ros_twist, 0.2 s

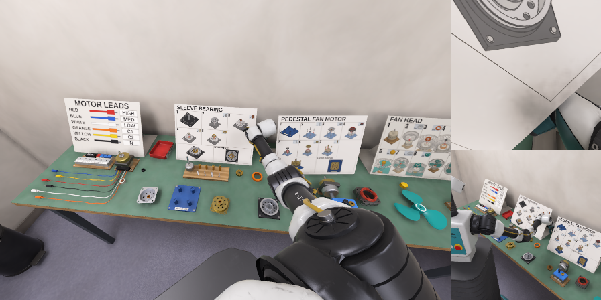R 534 -592 50, -1 1 -100, 75 -66 -1, 26, tips 15 26 125, 23 67 125, 6 67 125, -10 40 66, -22 39 60. Base. Head -34 45. Camera 65 -51 708, 58 -39 -72, -56 -83 0

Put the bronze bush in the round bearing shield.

twist: {linear: {x: 0.003, y: -0.002, z: -0.024}, angular: {x: 0.00, y: 0.00, z: 0.00}}
gripper: {position: 0.026}
thumb: {thumb_x: 0.000, thumb_y: 0.000, thumb_z: 0.000}
index: {index_x: 0.000, index_y: 0.000, index_z: 0.000}
middle: {middle_x: 0.000, middle_y: 0.000, middle_z: 0.000}
ring: {ring_x: 0.000, ring_y: 0.000, ring_z: 0.000}
little: {little_x: 0.000, little_y: 0.000, little_z: 0.000}
cmd_vel: {linear: {x: 0.000, y: 0.000}, angular: {z: 0.00}}
head: {pan: 0.00, tilt: 0.00}
